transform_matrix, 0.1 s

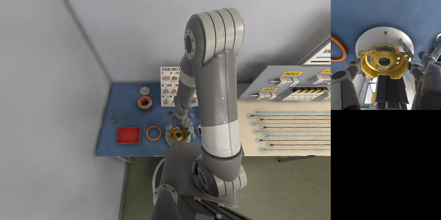R 278 136 47, -30 -7 -95, 22 -98 1, 107, tips 0 -71 176, 30 94 176, 0 60 178, -30 94 176. Base. Camera 3 170 873, 46 10 -88, 21 -98 0
matrix: 0.930 0.215 -0.298 0.278 0.203 -0.976 -0.074 0.136 -0.307 0.008 -0.952 0.047; gripper: 0.107; thumb: 0.000 -0.071 0.176; index: 0.030 0.094 0.176; middle: 0.000 0.060 0.178; ring: -0.030 0.094 0.176
base: 0.000 0.000 0.000

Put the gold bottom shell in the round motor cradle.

matrix: 0.930 0.217 -0.298 0.278 0.204 -0.976 -0.073 0.136 -0.307 0.007 -0.952 0.046; gripper: 0.108; thumb: 0.000 -0.073 0.176; middle: 0.000 0.061 0.178; ring: -0.030 0.095 0.176
